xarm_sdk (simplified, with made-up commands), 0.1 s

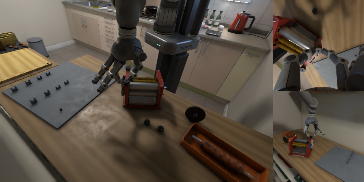R 517 293 162, 0 0 -100, 100 0 0, 18, tips 0 -22 175, 30 126 156, 0 19 177, -30 124 157. Base. Camera 745 682 480, -45 -62 -65, -84 54 7
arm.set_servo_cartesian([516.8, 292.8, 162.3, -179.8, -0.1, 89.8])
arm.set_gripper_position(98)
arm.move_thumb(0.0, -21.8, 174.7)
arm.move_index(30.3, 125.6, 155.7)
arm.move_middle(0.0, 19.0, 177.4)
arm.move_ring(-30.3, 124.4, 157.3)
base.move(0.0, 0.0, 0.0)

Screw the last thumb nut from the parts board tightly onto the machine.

arm.set_servo_cartesian([516.4, 293.0, 164.2, -179.8, -0.1, 65.3])
arm.set_gripper_position(17)
arm.move_thumb(0.0, 4.2, 162.3)
arm.move_middle(0.0, -21.6, 155.1)
arm.move_ring(-30.3, 125.1, 156.9)
